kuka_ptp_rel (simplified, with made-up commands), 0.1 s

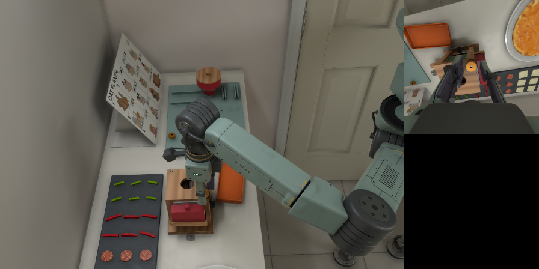R joints -52 106 74 95 71 104 -27, 721 17 909, 0 -1 -100, 36 93 -1, 36. Torso joints 530. Camera 781 599 1728, -8 -68 -73, -98 17 -5

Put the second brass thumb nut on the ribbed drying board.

PTP_REL {A1 -0.12, A2 0.48, A3 0.58, A4 0.33, A5 -0.15, A6 -0.55, A7 12.49}
SET_torso({t1 2.1})
